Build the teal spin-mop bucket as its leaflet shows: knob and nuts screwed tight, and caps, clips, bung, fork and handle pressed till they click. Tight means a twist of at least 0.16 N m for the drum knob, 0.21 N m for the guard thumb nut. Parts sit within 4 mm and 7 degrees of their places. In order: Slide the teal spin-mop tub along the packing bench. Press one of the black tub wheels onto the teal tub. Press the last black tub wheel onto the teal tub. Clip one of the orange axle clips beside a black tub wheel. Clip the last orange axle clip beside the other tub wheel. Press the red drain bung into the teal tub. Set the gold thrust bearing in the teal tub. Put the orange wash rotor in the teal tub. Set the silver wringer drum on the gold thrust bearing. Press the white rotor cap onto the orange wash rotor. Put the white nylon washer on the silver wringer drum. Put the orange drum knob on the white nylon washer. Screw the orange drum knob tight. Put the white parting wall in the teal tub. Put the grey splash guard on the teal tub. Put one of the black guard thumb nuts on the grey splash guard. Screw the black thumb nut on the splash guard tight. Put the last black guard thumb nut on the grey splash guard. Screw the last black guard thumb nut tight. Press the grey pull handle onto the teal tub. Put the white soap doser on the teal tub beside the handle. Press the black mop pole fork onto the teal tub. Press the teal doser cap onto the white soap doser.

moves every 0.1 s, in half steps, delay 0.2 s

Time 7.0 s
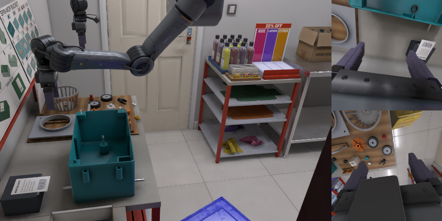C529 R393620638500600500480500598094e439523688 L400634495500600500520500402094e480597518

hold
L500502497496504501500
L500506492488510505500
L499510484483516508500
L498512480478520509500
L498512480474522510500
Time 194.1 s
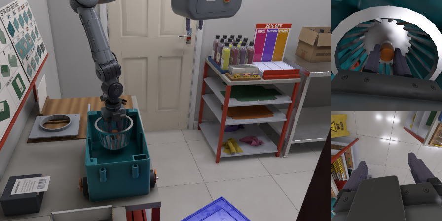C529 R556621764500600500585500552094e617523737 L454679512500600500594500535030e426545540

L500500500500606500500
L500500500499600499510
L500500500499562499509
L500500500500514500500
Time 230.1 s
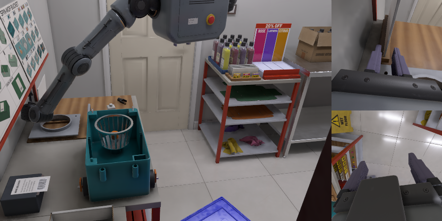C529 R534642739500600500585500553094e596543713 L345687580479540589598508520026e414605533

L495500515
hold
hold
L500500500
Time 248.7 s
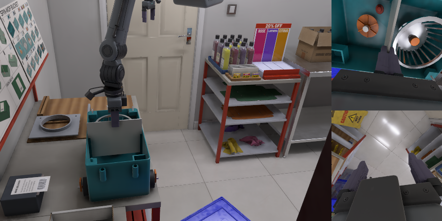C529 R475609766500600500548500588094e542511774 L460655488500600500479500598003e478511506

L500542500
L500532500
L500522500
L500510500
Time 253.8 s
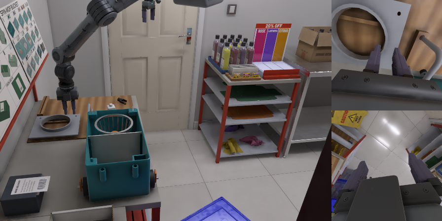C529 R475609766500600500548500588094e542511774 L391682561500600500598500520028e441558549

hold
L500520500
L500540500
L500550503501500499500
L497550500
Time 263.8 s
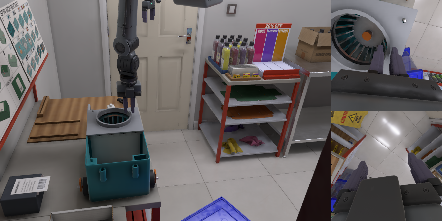C529 R475609766500600500548500588094e542511774 L469653519499600501598501521018e475509507

L459502566
L462506563
L463516560499502499500
L464530562
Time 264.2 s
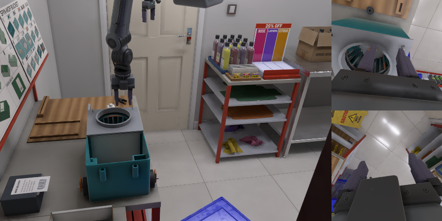C529 R475609766500600500548500588094e542511774 L461652533499600501598501521046e474510508

L466550558
L467568551
L467580551
L470584551
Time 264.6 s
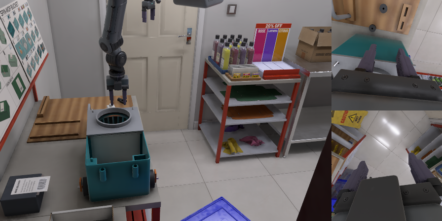C529 R475609766500600500548500588094e542511774 L453661546500600500598500520046e467522510

L472584549
L472578547
L477562537e474556542
L484542525
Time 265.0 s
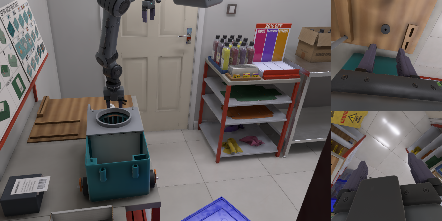C529 R475609766500600500548500588094e542511774 L446679557500600500598500520046e459542519

L491520511499502501500
L499506501
L500500500500500500500
hold
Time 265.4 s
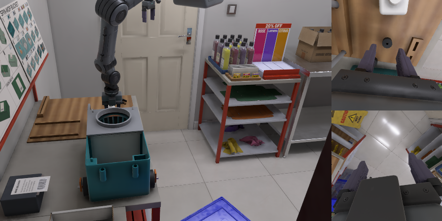C529 R475609766500600500548500588094e542511774 L443687562500600500598500519046e455551526

hold
hold
L501500499
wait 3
L500518500
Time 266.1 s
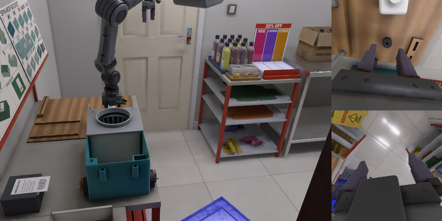C529 R475609766500600500548500588094e542511774 L444687562500600500598500519046e455551526

L501536501
L504546502
L500548500
L500542500
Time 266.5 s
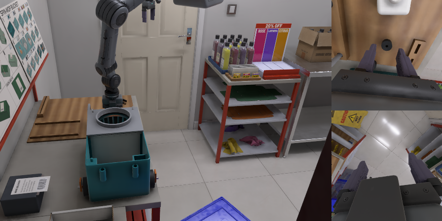C529 R475609766500600500548500588094e542511774 L444693562500600500598500519046e455554528

L501530501500500500469
L500516500
hold
hold
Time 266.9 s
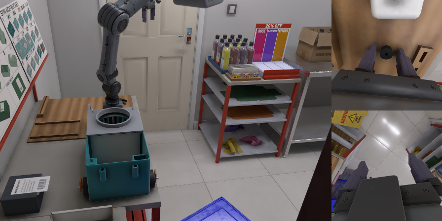C529 R475609766500600500548500588094e542511774 L444701562500600500598500519046e455561533

hold
hold
hold
hold
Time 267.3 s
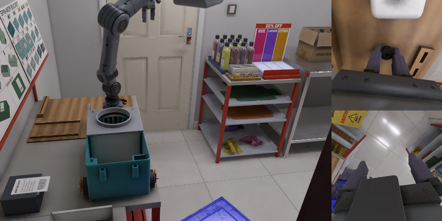C529 R475609766500600500548500588094e542511774 L444701562500600500598500519026e455562533

hold
L501478499
L506456495500498500500
L514440485500492500500
L523432477500486500500
L530424471500482500500
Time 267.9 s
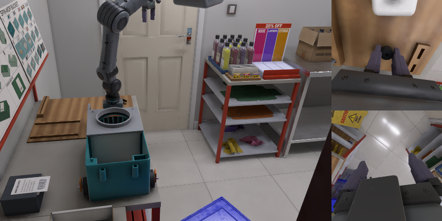C529 R475609766500600500548500588094e542511774 L444696561500600500598500520026e455558530

L534418467500482500500
L537414467501482499500
L537414467501480499500
L536420465500480500500
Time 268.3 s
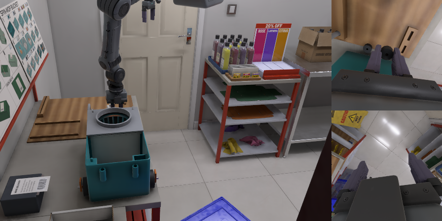C529 R475609766500600500548500588094e542511774 L451679555499600500595501532026e459543519

L534426467500480500500
L536436468501480499500
L537446464500478500500
L545452457500476500500
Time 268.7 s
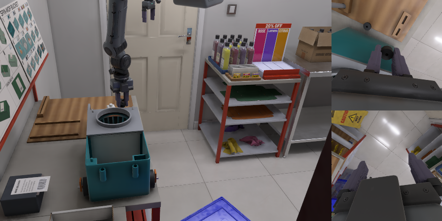C529 R475609766500600500548500588094e542511774 L459661548499600500589501546026e466525511

L548456455500474500500
L540466461500478500500
L530476473501484499500
L515488487e516484497
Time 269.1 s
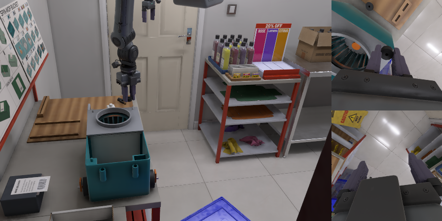C529 R475609766500600500548500588094e542511774 L468649538499600500579501562026e473510508

L506498495500498500500
hold
L500500500
L499502499
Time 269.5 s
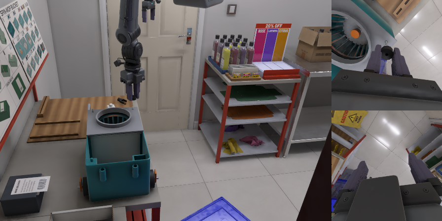C529 R475609766500600500548500588094e542511774 L472646535500600501574500567026e476505508

L499520499
L497536500
L499538501
L500528500
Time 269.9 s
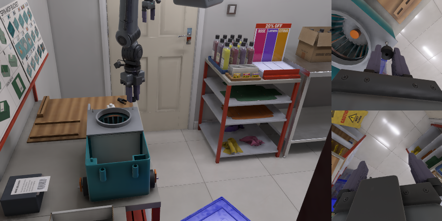C529 R475609766500600500548500588094e542511774 L472649534500600501574500567026e475507508

L500516500499498501500
hold
L499500499500500500500
hold
